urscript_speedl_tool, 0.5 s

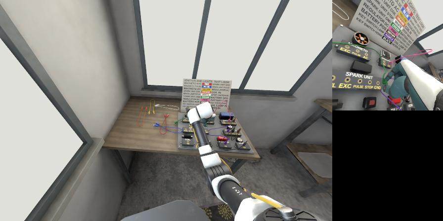R 279 559 530, 16 98 -9, 49 0 87, 0, tips 15 37 124, 16 59 125, 6 45 63, -10 43 56, -22 42 51. Base. Camera 667, 1 64 77, 100 -1 0

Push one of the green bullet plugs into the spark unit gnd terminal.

speedl(in_tool([-0.020, 0.013, -0.039, -0.13, 0.91, 1.29]), a=5)
rq_move(255)
set_thumb([0.000, 0.000, 0.000])
set_index([0.000, 0.000, 0.000])
set_middle([0.000, 0.000, 0.000])
set_ring([0.000, 0.000, 0.000])
set_little([0.000, 0.000, 0.000])
set_base([0.000, 0.000, 0.000])
